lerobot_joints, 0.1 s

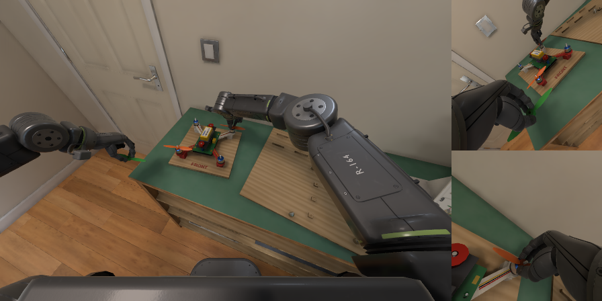R joints 92 -1 -119 50 72 -64 90, 682 -28 90, 0 0 -100, 89 -46 0, 11, tips 13 27 105, 20 49 105, 5 52 105, -8 36 47, -18 35 43. L joints 112 91 -114 123 88 -53 8, 433 324 172, -5 -6 -100, -90 44 2, 9, tips 12 -28 104, 20 -49 105, 6 -51 105, -9 -36 47, -18 -35 43. Torso joints 759. Base. Head 0 50. Camera 131 2 565, 64 0 -77, 0 -100 0
{"right_j1.pos": 92.4, "right_j2.pos": -1.1, "right_j3.pos": -119.1, "right_j4.pos": 49.8, "right_j5.pos": 71.7, "right_j6.pos": -64.2, "right_j7.pos": 90.3, "right_grip.pos": 14, "right_thumb_x.pos": 12.9, "right_thumb_y.pos": 26.6, "right_thumb_z.pos": 104.8, "right_index_x.pos": 20.1, "right_index_y.pos": 49.1, "right_index_z.pos": 105.1, "right_middle_x.pos": 5.4, "right_middle_y.pos": 52.2, "right_middle_z.pos": 105.0, "right_ring_x.pos": -8.3, "right_ring_y.pos": 36.1, "right_ring_z.pos": 46.8, "right_little_x.pos": -18.4, "right_little_y.pos": 34.8, "right_little_z.pos": 42.7, "left_j1.pos": 112.1, "left_j2.pos": 90.5, "left_j3.pos": -113.6, "left_j4.pos": 122.9, "left_j5.pos": 88.4, "left_j6.pos": -53.0, "left_j7.pos": 8.1, "left_grip.pos": 12, "left_thumb_x.pos": 11.8, "left_thumb_y.pos": -27.7, "left_thumb_z.pos": 104.5, "left_index_x.pos": 19.8, "left_index_y.pos": -49.0, "left_index_z.pos": 105.0, "left_middle_x.pos": 5.7, "left_middle_y.pos": -50.6, "left_middle_z.pos": 104.8, "left_ring_x.pos": -8.9, "left_ring_y.pos": -36.2, "left_ring_z.pos": 46.9, "left_little_x.pos": -18.4, "left_little_y.pos": -34.9, "left_little_z.pos": 42.7, "t1.pos": 759.0, "forward.pos": 0.0, "left.pos": 0.0, "turn_left.pos": 0.0, "pan.pos": 0.1, "tilt.pos": 49.9}

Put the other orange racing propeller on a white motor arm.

{"right_j1.pos": 92.4, "right_j2.pos": -1.2, "right_j3.pos": -119.1, "right_j4.pos": 49.7, "right_j5.pos": 71.7, "right_j6.pos": -64.1, "right_j7.pos": 90.3, "right_grip.pos": 18, "right_thumb_x.pos": 12.9, "right_thumb_y.pos": 24.6, "right_thumb_z.pos": 104.8, "right_index_x.pos": 20.0, "right_index_y.pos": 51.5, "right_index_z.pos": 105.1, "right_middle_x.pos": 5.4, "right_middle_y.pos": 54.1, "right_middle_z.pos": 105.0, "right_ring_x.pos": -8.4, "right_ring_y.pos": 36.2, "right_ring_z.pos": 46.5, "right_little_x.pos": -18.1, "right_little_y.pos": 34.8, "right_little_z.pos": 42.7, "left_j1.pos": 112.1, "left_j2.pos": 90.5, "left_j3.pos": -113.6, "left_j4.pos": 122.9, "left_j5.pos": 88.4, "left_j6.pos": -53.0, "left_j7.pos": 8.1, "left_grip.pos": 0, "left_thumb_x.pos": 13.2, "left_thumb_y.pos": -37.3, "left_thumb_z.pos": 101.6, "left_index_x.pos": 18.3, "left_index_y.pos": -42.2, "left_index_z.pos": 103.1, "left_middle_x.pos": 5.6, "left_middle_y.pos": -48.0, "left_middle_z.pos": 103.8, "left_ring_x.pos": -9.1, "left_ring_y.pos": -36.4, "left_ring_z.pos": 46.7, "left_little_x.pos": -17.8, "left_little_y.pos": -34.1, "left_little_z.pos": 43.3, "t1.pos": 758.9, "forward.pos": 0.0, "left.pos": 0.1, "turn_left.pos": 0.0, "pan.pos": 0.1, "tilt.pos": 49.9}
